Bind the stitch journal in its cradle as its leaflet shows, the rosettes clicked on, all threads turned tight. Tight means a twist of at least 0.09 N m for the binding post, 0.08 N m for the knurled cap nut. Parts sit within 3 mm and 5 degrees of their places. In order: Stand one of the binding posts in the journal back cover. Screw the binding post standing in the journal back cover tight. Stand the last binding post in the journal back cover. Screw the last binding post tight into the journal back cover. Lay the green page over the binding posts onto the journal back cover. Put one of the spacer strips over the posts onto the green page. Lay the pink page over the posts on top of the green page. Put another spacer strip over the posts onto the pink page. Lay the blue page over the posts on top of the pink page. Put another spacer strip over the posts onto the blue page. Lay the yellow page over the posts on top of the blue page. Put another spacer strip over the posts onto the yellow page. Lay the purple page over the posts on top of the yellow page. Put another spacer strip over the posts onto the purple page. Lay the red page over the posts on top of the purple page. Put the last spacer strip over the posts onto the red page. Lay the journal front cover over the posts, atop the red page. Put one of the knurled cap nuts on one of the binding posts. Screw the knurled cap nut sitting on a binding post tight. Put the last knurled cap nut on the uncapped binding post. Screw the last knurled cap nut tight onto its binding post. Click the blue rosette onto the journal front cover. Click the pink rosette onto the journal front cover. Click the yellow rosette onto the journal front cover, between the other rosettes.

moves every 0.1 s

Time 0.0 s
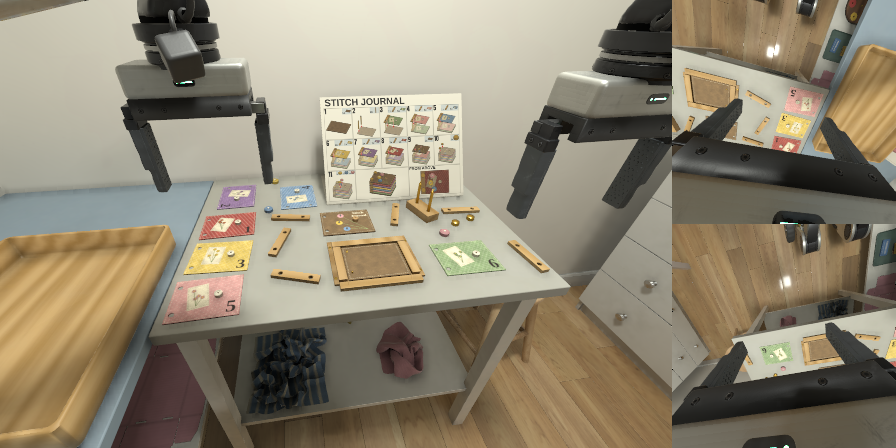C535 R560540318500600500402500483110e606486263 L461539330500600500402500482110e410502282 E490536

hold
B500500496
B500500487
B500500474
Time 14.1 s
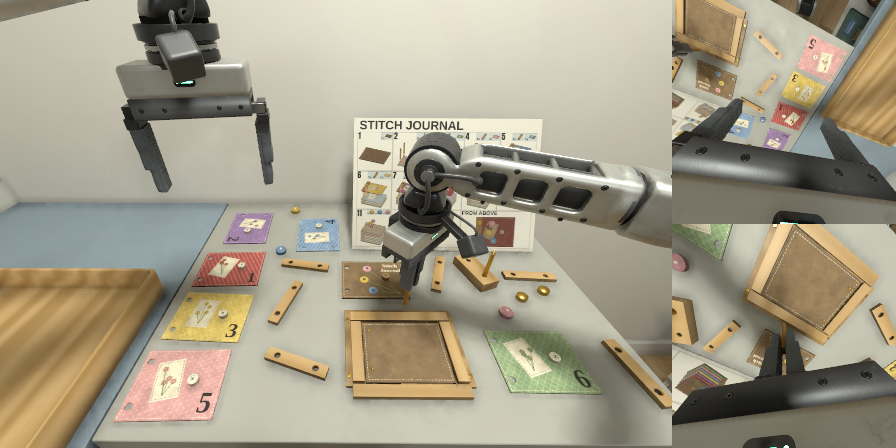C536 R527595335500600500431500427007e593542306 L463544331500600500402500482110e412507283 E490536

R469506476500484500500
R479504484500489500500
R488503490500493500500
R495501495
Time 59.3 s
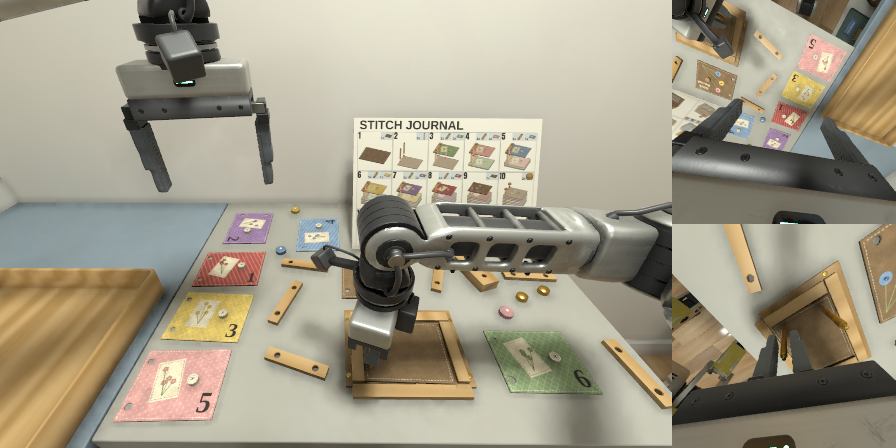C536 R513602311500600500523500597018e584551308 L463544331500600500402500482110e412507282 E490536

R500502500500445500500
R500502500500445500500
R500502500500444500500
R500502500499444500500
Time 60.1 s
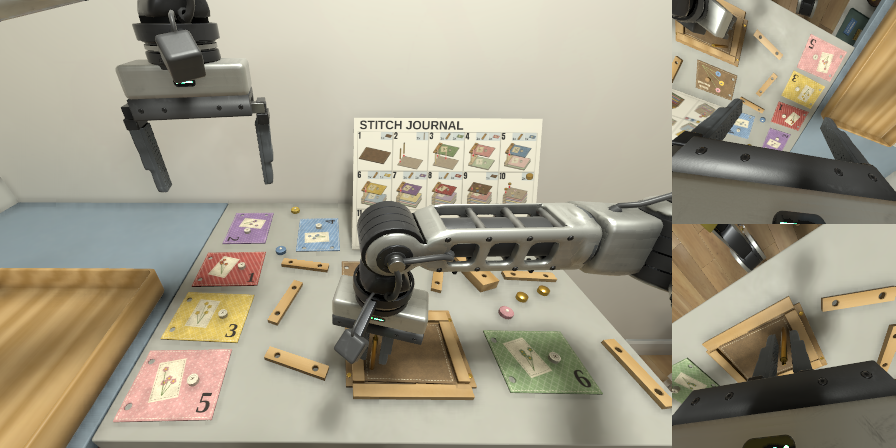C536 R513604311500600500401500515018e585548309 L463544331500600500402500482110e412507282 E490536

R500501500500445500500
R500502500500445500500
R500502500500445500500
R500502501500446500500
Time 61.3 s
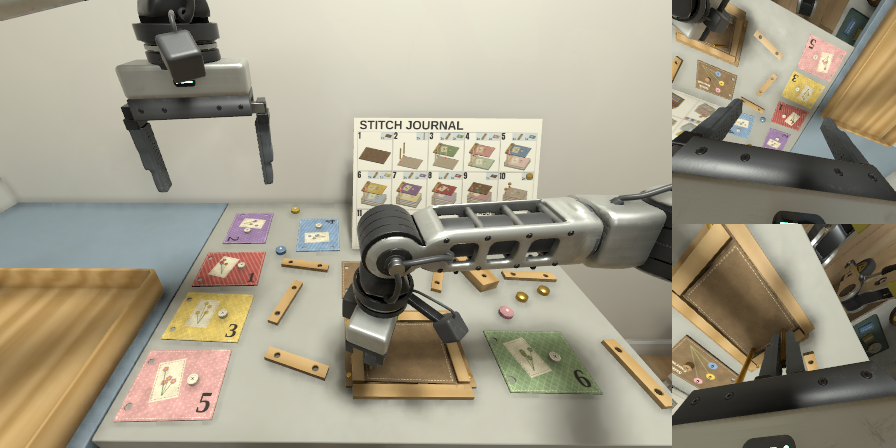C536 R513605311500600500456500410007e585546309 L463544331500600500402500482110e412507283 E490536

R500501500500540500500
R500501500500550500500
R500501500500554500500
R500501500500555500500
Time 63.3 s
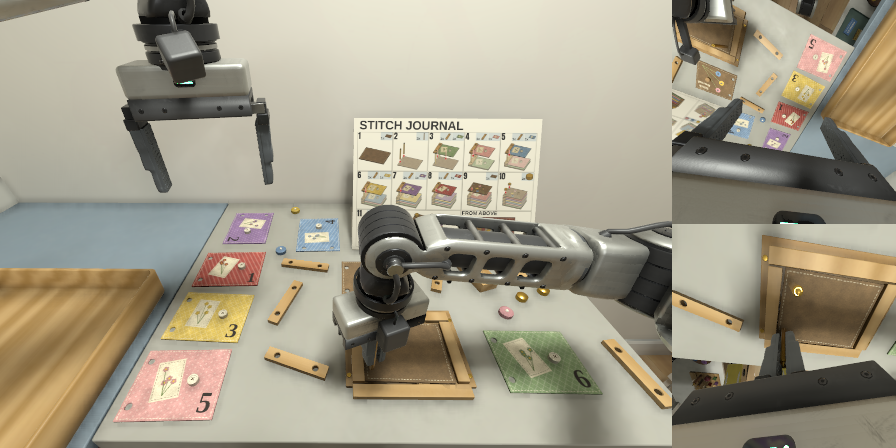C536 R513605311500600500597500526007e584557307 L463544331500600500402500482110e412508283 E490536

R500500501500555500500
R500500500501556500500
R500500500501556500500e498505499
R500500501500553500500
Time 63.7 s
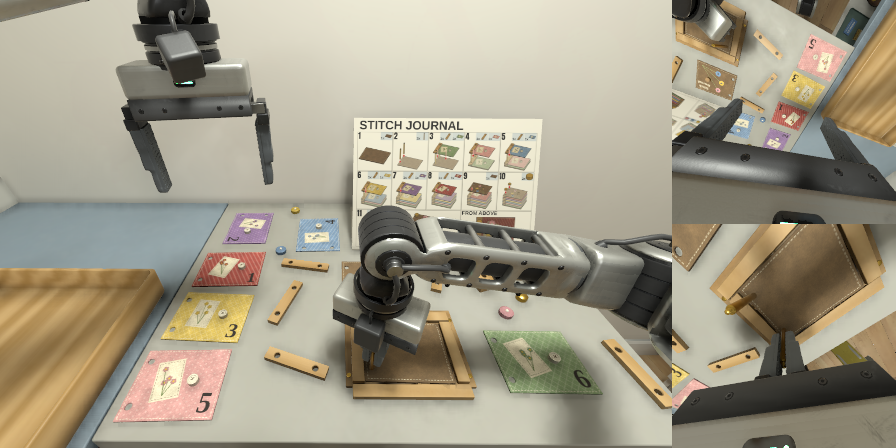C536 R513605311500600500584500446007e584560306 L463545331500600500402500482110e412508283 E490536

R500500501500545500500
R500500500500534500511
R500500500500518500500
R500500500500506500500
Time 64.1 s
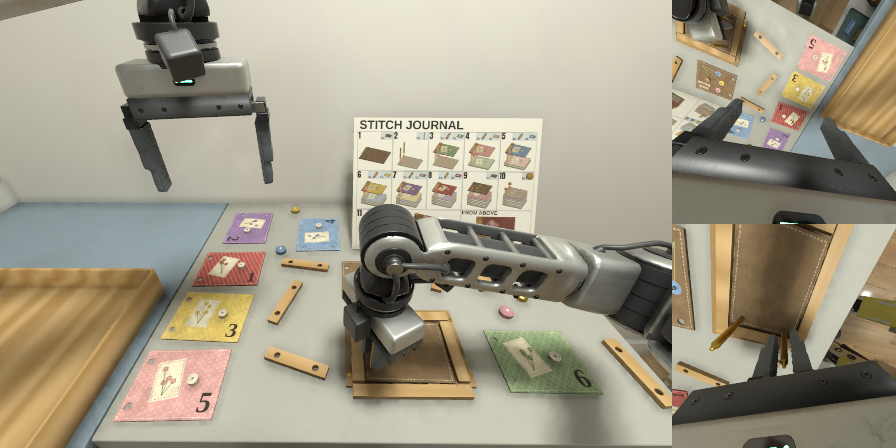C536 R513605311500600500547500412018e584562305 L463544331500600500402500482110e412507282 E490536

hold
hold
hold
R500500500500487500500
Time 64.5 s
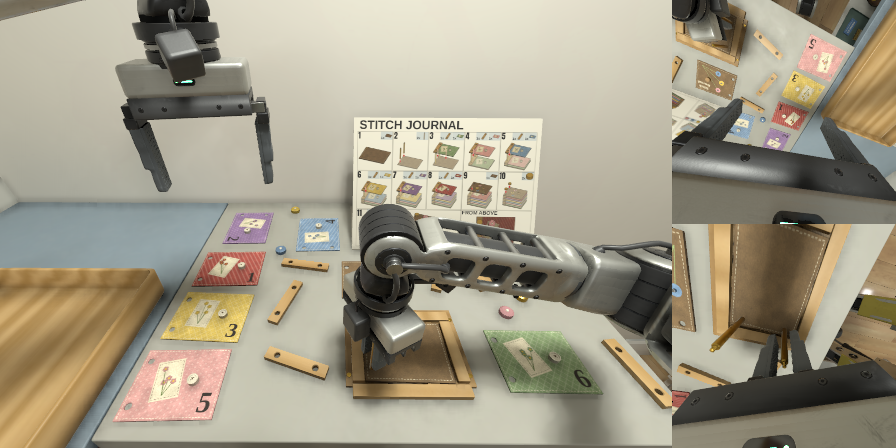C536 R513605311500600500548500413018e584562305 L463544331500600500402500482110e412507282 E490536

R500500500500473500500
R500500500500460500500
R500501500500450500500
R500500500500445500500
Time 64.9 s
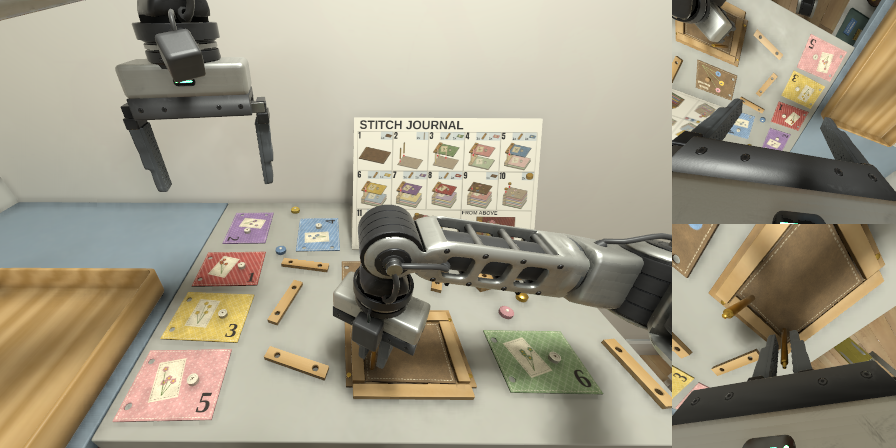C536 R513605311500600500591500459018e584560306 L463544331500600500402500482110e412507282 E490536

R500500500500445500500
R500500500500445500500
R500500500500445500500
R500500500500445500500e502491502
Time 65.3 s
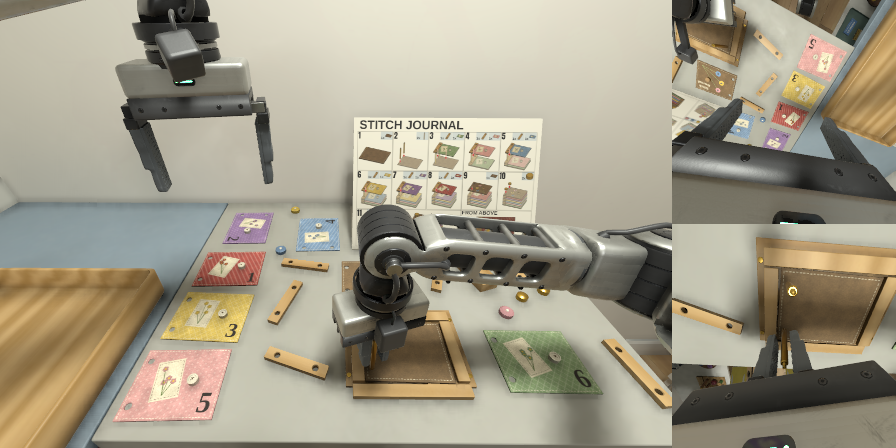C536 R513605311500600500592500539018e584557307 L463544331500600500402500482110e412507282 E490536

R500500500500444500500
R500500500500444500500
R500500500500445500500
R500500500500445500500
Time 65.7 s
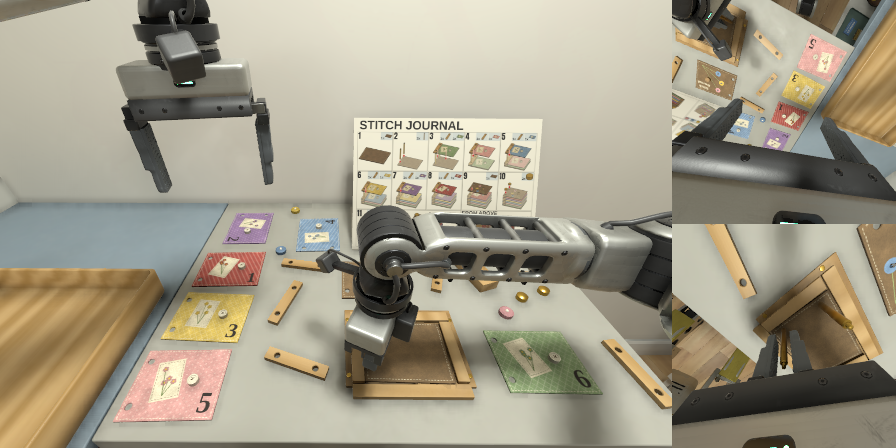C536 R513605311500600500533500594018e585554308 L463545331500600500402500482110e412508282 E490536

R500500500500445500500
R500500500500445500500
R500500500500445500500
R500500500499445500500
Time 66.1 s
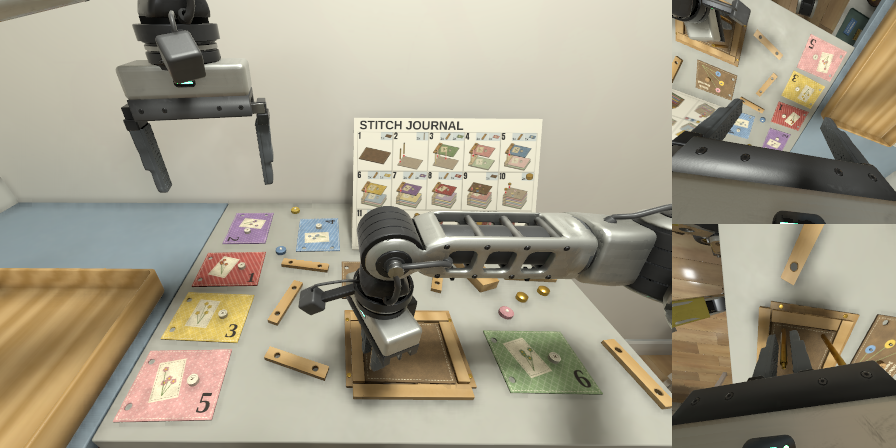C536 R513606311500600500453500588018e585552308 L463545331500600500402500482110e412508283 E490536

R500499500499444500500e500491502
R500500500500444500500
R500500500500445500500
R500500500500445500500
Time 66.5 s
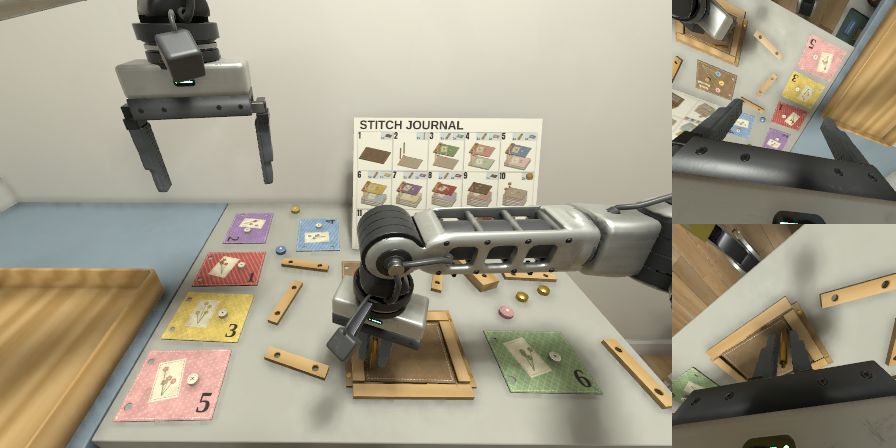C536 R513605311500600500403500525018e585549309 L463544331500600500402500482110e412507282 E490536

R500500500500445500500
R500500500500445500500
R500500500500445500500
R500500500500445500500
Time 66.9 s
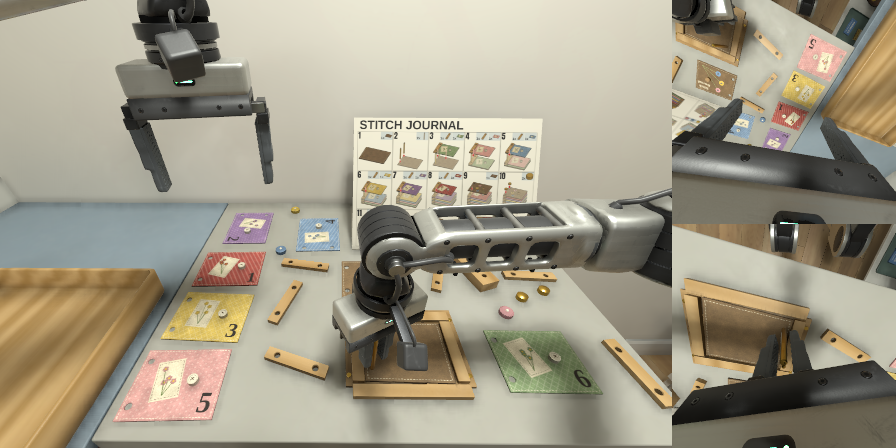C536 R513605311500600500416500446018e585547309 L463544331500600500402500482110e412507282 E490536

R500500500500446500500
R500500500500455500500
R500500500500466500482
R500500500500481500500
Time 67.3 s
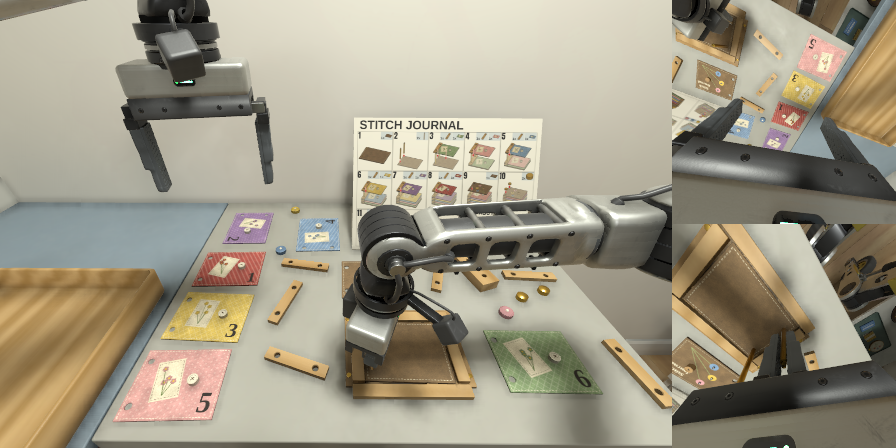C536 R513605311500600500462500408007e585546309 L463544331500600500402500482110e412507282 E490536

hold
hold
R500500500500502499500
R500500500500513499500e499498501
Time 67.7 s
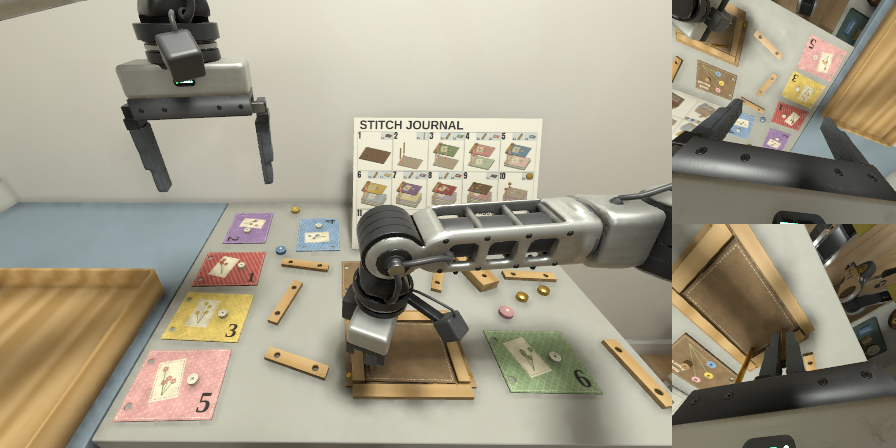C536 R513605311500600500461500408007e585546309 L463544331500600500402500482110e412507282 E490536

R500500500500526500500
R500500500500540500500
R500500500500550500500
R500500500500554500500
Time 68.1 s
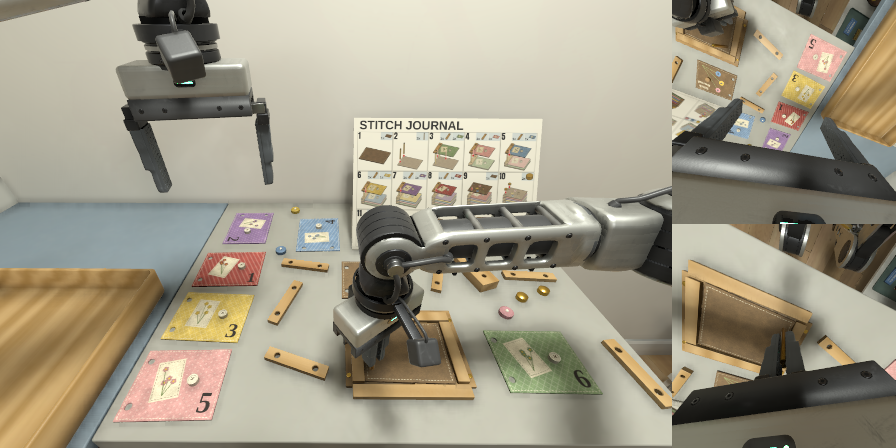C536 R513605311500600500414500449007e585547309 L463545331500600500402500482110e412507282 E490536

R500500500500555500500
R500500500500555500500
R500500500500555500500e502503499
R500500500500555500500
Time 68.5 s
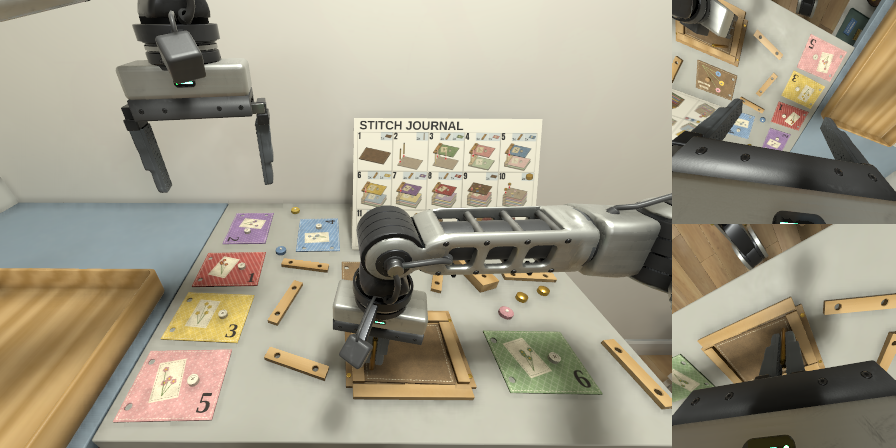C536 R513606311500600500404500529007e585549309 L463545331500600500402500482110e412508282 E490536

R500500500500556500500
R500500500500556500500
R500500500500555500500
R500500500500555500500
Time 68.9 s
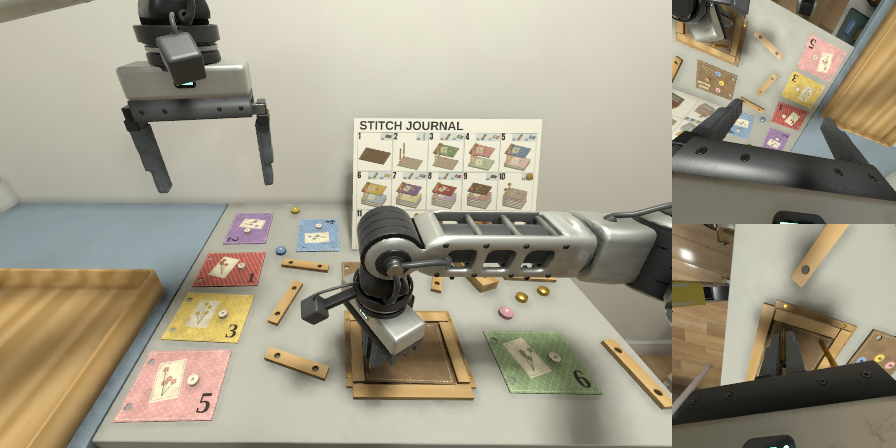C536 R513606311500600500457500590007e585551308 L463545331500600500402500482110e412508283 E490536

R500500500500555500500e501504499
R500500500501555500500
R500500500501555500500
R499500500500556500500
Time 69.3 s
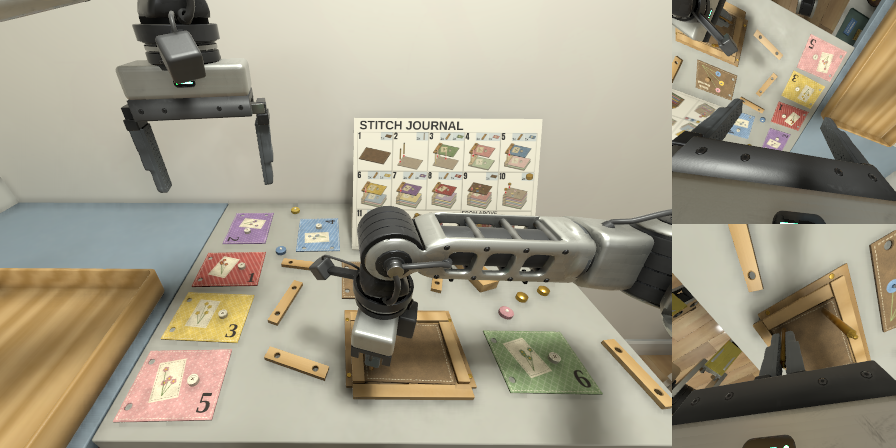C536 R513606311500600500537500593007e585554308 L463545331500600500402500482110e412508282 E490536

R500500501500556500500
R500500501501555500500
R500500501501555500500
R500500501501555500500e500504499
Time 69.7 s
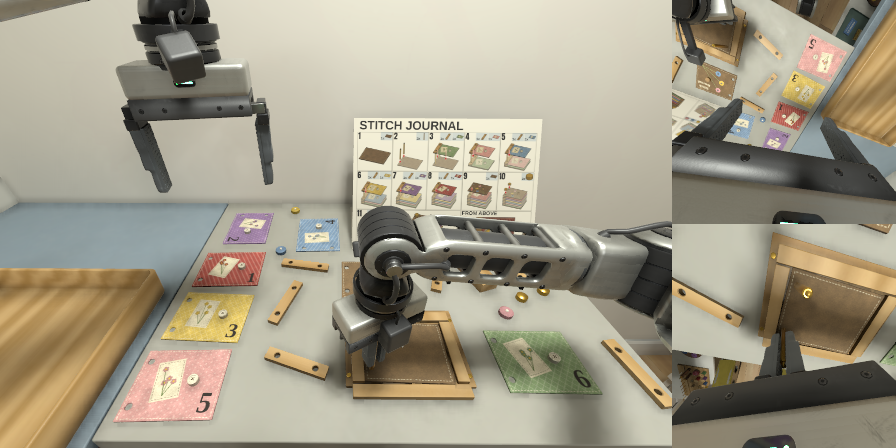C536 R513606311500600500593500536007e584557307 L463545331500600500402500482110e412508283 E490536

R500500501501555500500
R500499501501556500500
R500499501500556500500
R500500501500555500500
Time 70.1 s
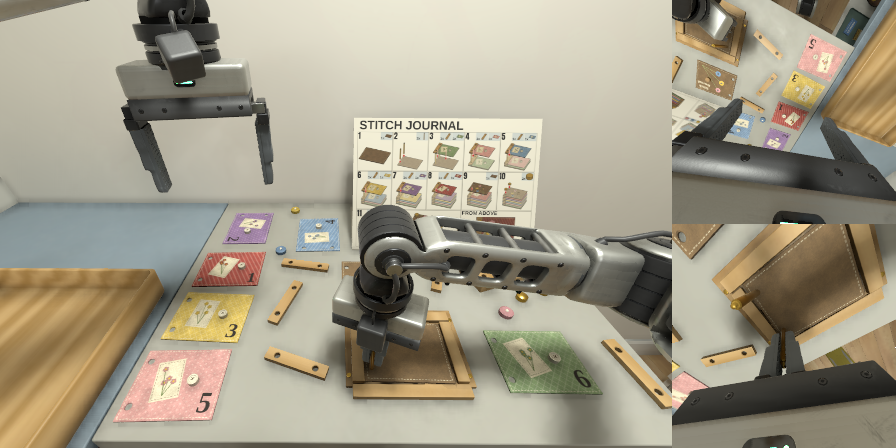C536 R513605311500600499589500455007e584560306 L463544331500600500402500482110e412507282 E490536

R500500501501553500500
R500500501501545499500
R500500501500534500511
R500500500501519500500
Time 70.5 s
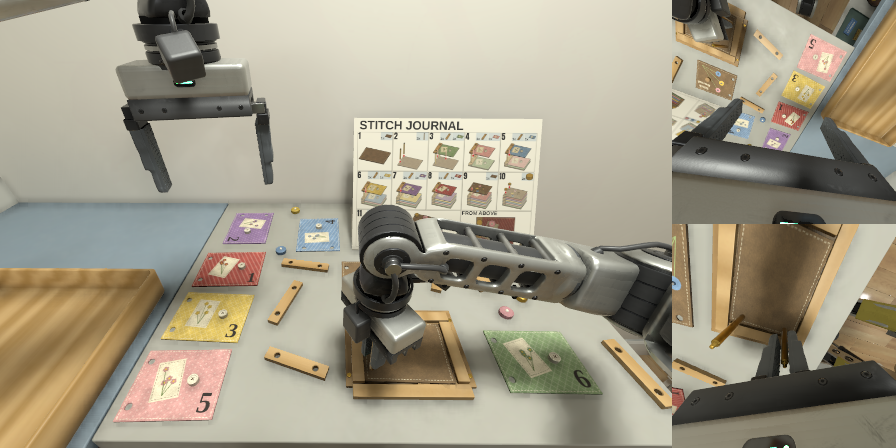C536 R513605311500600500548500412018e584563305 L463544331500600500402500482110e412507283 E490536

R500500500
hold
hold
hold
R500500500500487500500
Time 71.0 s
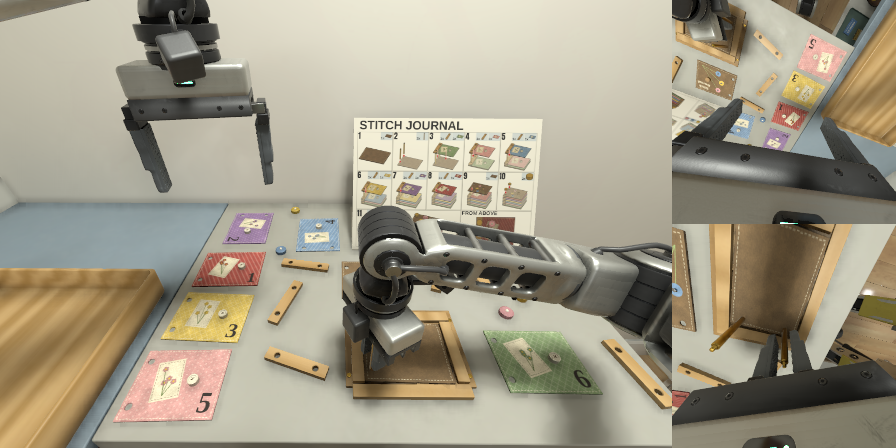C536 R513605311500600500547500411018e583563305 L463545331500600500402500482110e412508283 E490536

R500500500500473500500
R500500500500460500500
R500500500500450500500e502489503
R500500500500446500500
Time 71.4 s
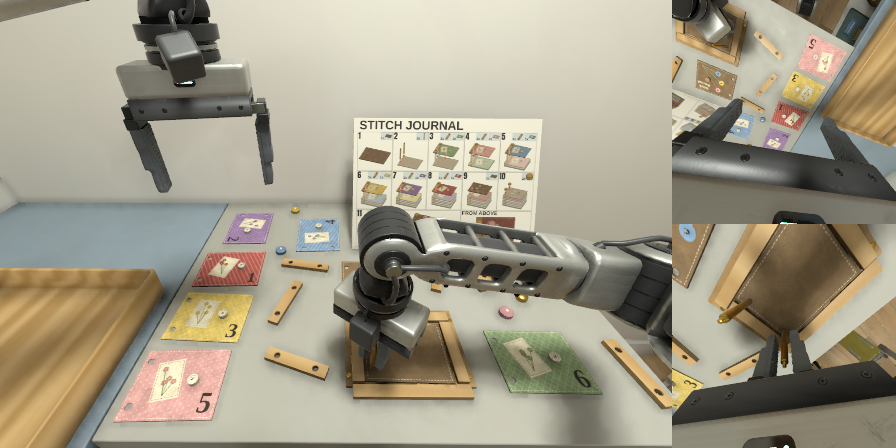C536 R512606311500600500587500450018e584560306 L463544331500600500402500482110e412507283 E490536

R501499500500445500500
R500500500500445500500
R500500500500444500500
R500500500500444500500
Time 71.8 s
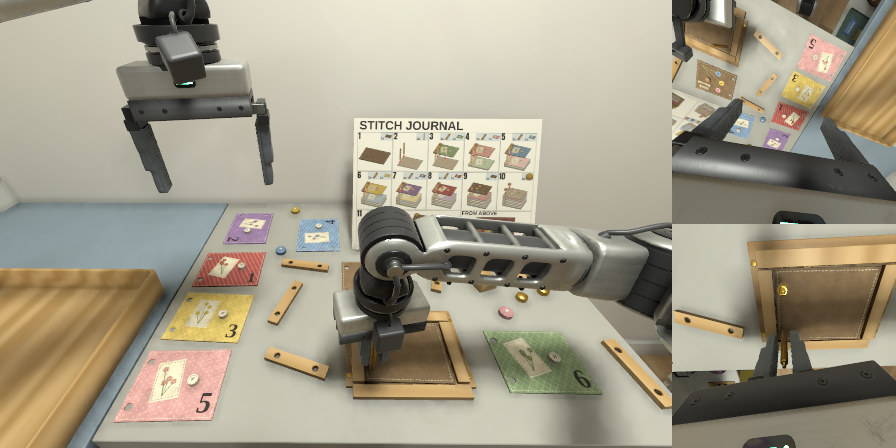C536 R513606311500600500595500530018e585557307 L463545331500600500402500482110e412508283 E490536

R500500500500445500500
R500500500500445500500
R500500500500445500500
R500500500500445500500
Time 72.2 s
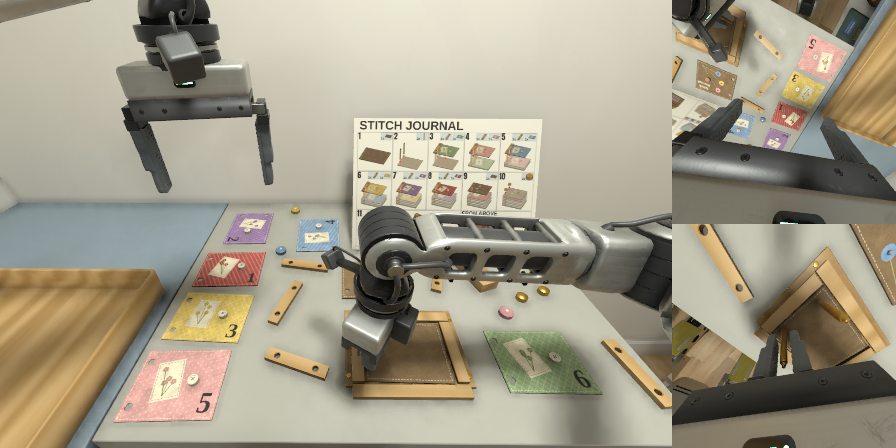C536 R513606311500600500543500590018e585554307 L463545331500600500402500482110e412508283 E490536

R500500500500445500500
R500500500500445500500
R500500500500444500500
R500500500500444500500
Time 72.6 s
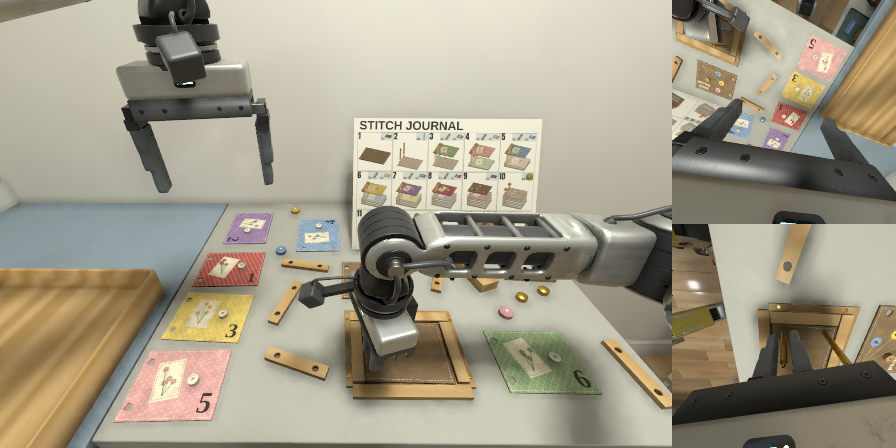C536 R513606311500600500462500593018e585552308 L463545331500600500402500482110e412508283 E490536

R500500500500445500500e500491502
R500500500500445500500
R500500500500445500500
R500500500500445500500
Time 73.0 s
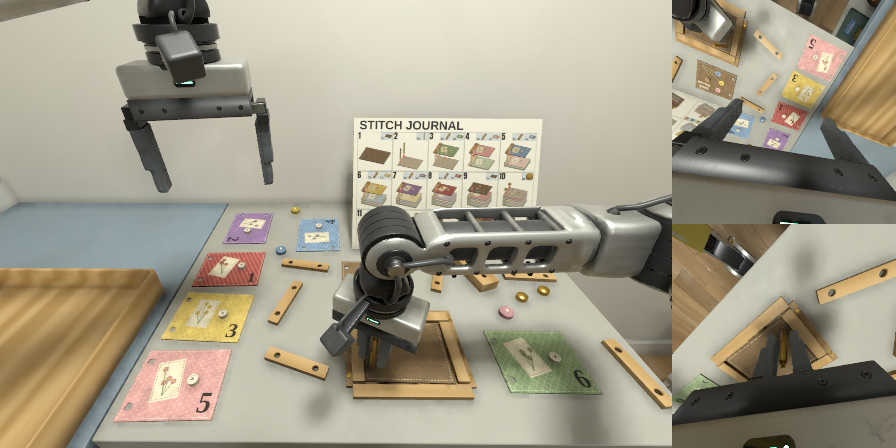C536 R513606311500600500406500535018e585549309 L463545331500600500402500482110e412508282 E490536

R500500500500445500500
R500499500500445500500
R500500500500445500500
R500500500500444499500
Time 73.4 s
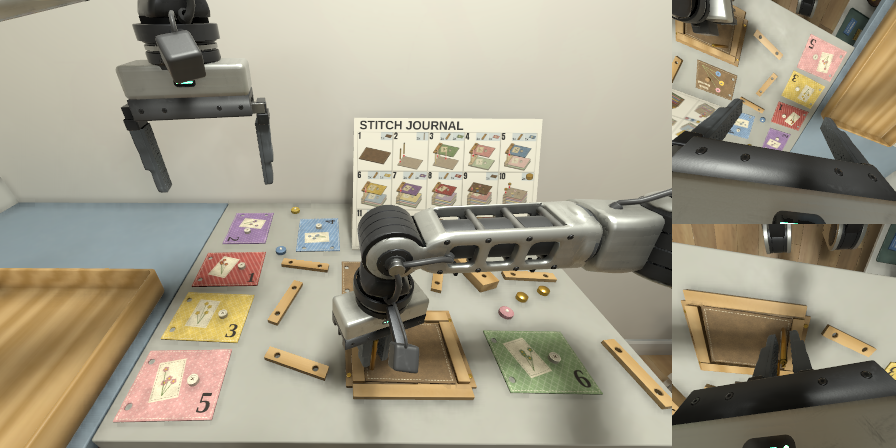C536 R513605311500600500411500455018e585547309 L463544331500600500402500482110e412507282 E490536

R500500500500446499500
R500500500500455500500
R500500500500467500482
R500500500500481500500
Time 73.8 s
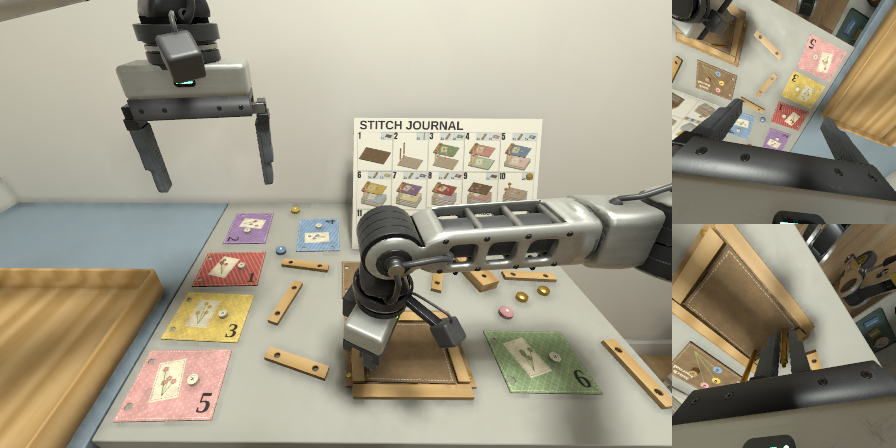C536 R513605311500600500458500409007e585546309 L463544331500600500402500482110e412507283 E490536

hold
hold
R500500500500503500500
R500500500500513500500
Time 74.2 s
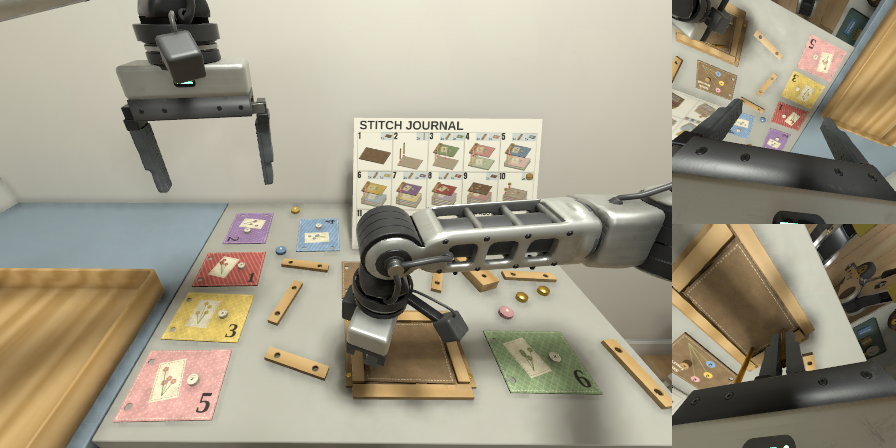C536 R513605311500600500462500407007e584545309 L463545331500600500402500482110e412507283 E490536

R500500500500526500500e501499500
R500500500500540500500
R500500500500550500500
R500500500500554500500
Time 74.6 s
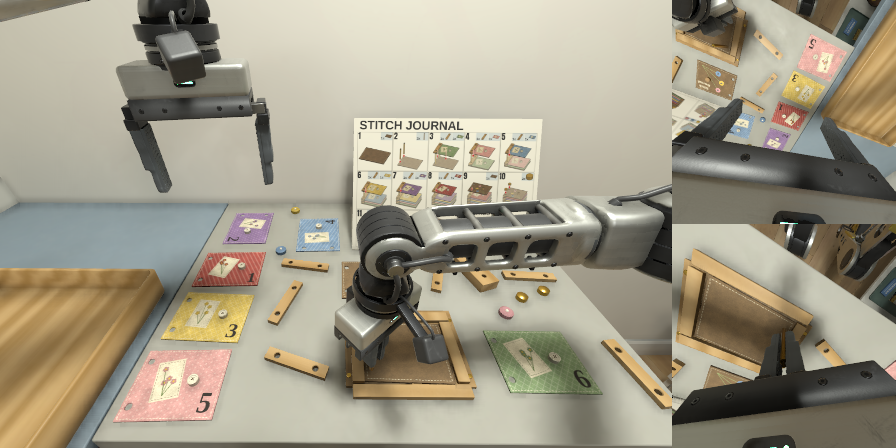C536 R513605311500600500419500441007e585546309 L463545331500600500402500482110e412508283 E490536

R500500500500555500500
R500500500500555500500
R500500500500555500500
R500500500500555500500
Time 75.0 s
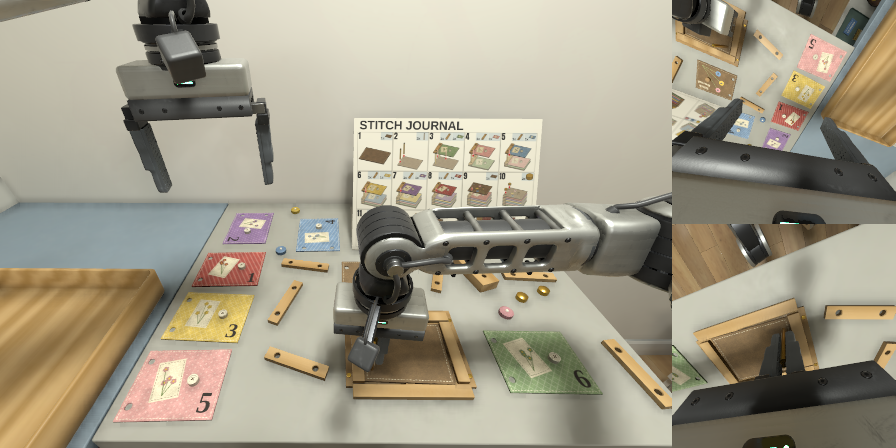C536 R513606311500600500402500519007e585549309 L463545331500600500402500482110e412508283 E490536

R500500500500555500500e502503499
R500500500500556500500
R500500500500556500500
R500500500500555500500
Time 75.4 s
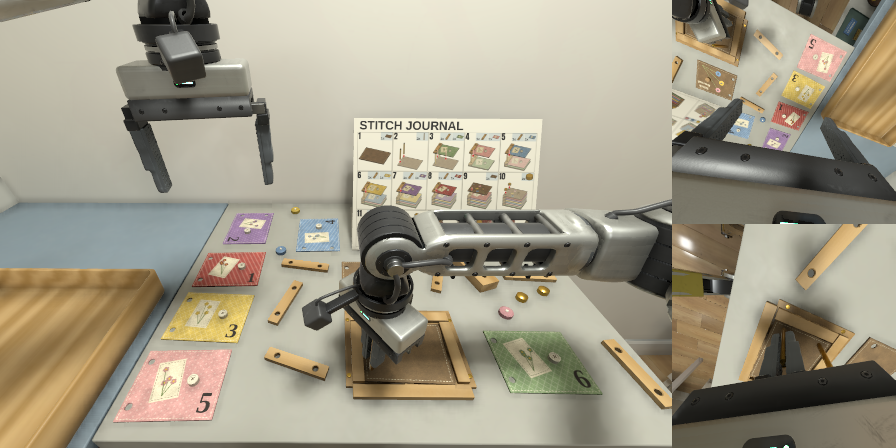C536 R513606311500600500448500585007e585551308 L463545331500600500402500482110e412508283 E490536

R500500500501555500500
R500500500501555500500
R500500500500555500500
R500500500500555500500e499502500
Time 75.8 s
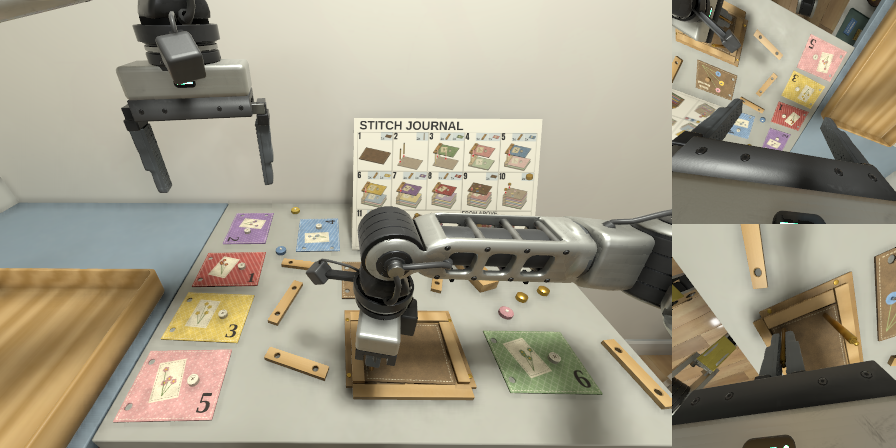C536 R513606311500600500527500596007e585554307 L463545331500600500402500482110e412508283 E490536

R500500500500556500500
R500500501500556500500
R500500501500555500500
R500500500500555500500
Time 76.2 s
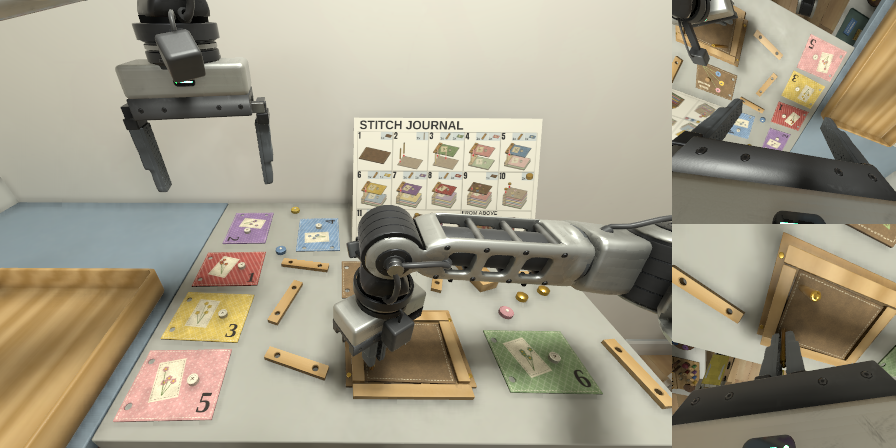C536 R513605311500600500589500545007e585556307 L463544331500600500402500482110e412507283 E490536

R500500500500555500500
R500500500500555500500
R500500500500555500500
R500500500500556500500
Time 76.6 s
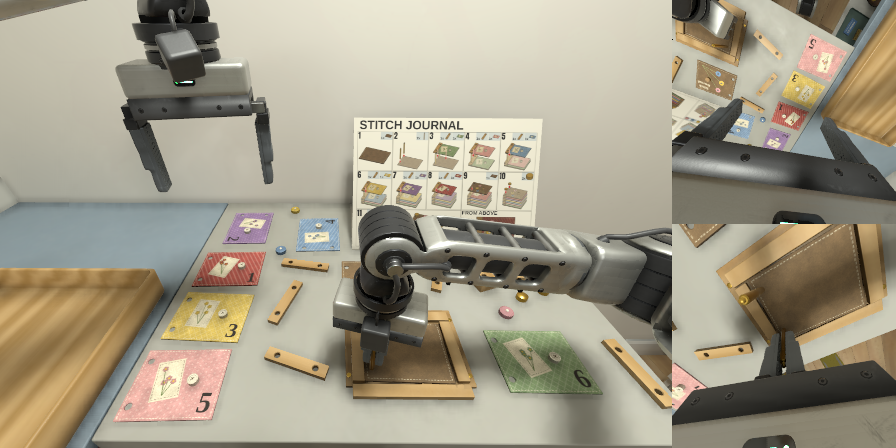C536 R513605311500600500594500465007e584559306 L463544331500600500402500482110e412507282 E490536

R500499500500554500500
R500500500500545500500
R500500500500533500511
R500500500500518499500
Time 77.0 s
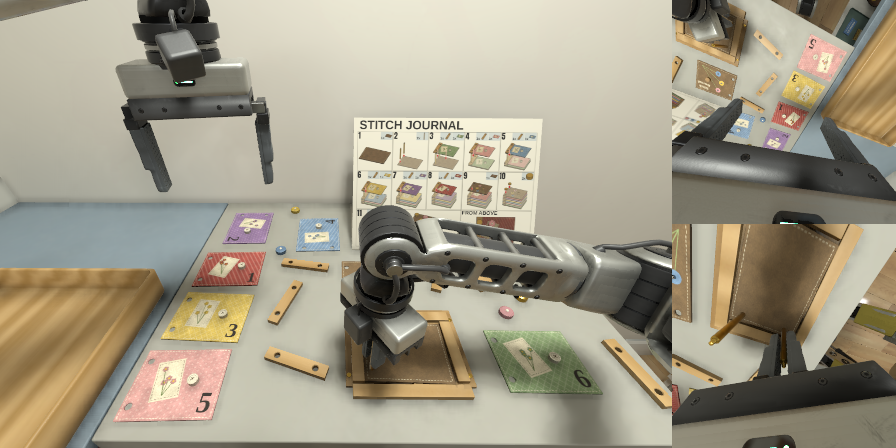C536 R513605311500600500552500414018e584562305 L463544331500600500402500482110e412507282 E490536

R500500500500506500500
R500500501500501500500
R500500500
hold
